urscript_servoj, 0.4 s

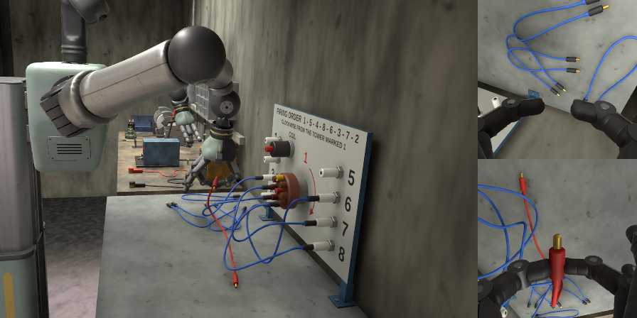R joints 121 47 -109 128 -71 22 2, 413 -162 270, -4 15 -99, -99 16 7, 8, tips 0 -14 127, 23 78 145, 0 11 130, -23 79 145. L joints 90 90 -79 112 -81 18 26, 442 427 254, 20 -34 -92, 1 94 -35, 24, tips 0 22 129, 23 -102 129, 0 -20 130, -23 -101 131. Torso joints 820. Base. Camera 175 -1183 602, 28 93 -23, 96 -27 6
servoj([2.1117, 0.8222, -1.9095, 2.2381, -1.2420, 0.3890, 0.0277]) # right
rq_move(239) # right
set_thumb([0.000, -0.014, 0.127]) # right
set_index([0.023, 0.078, 0.145]) # right
set_middle([0.000, 0.011, 0.130]) # right
set_ring([-0.023, 0.079, 0.145]) # right
servoj([1.5673, 1.5752, -1.3741, 1.9491, -1.4164, 0.3159, 0.4603]) # left
rq_move(206) # left
set_thumb([0.000, 0.022, 0.129]) # left
set_index([0.023, -0.102, 0.129]) # left
set_middle([0.000, -0.020, 0.130]) # left
set_ring([-0.023, -0.101, 0.131]) # left
set_torso([0.820])
set_base([0.000, 0.000, 0.0000])

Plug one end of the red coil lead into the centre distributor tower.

servoj([2.2552, 0.9584, -1.7824, 2.2898, -1.1835, 0.5727, -0.4396]) # right
rq_move(255) # right
set_thumb([0.000, 0.004, 0.116]) # right
set_middle([0.000, -0.017, 0.109]) # right
set_ring([-0.023, 0.078, 0.145]) # right
servoj([1.5671, 1.5745, -1.3742, 1.9480, -1.4161, 0.3154, 0.4599]) # left
set_ring([-0.023, -0.103, 0.128]) # left
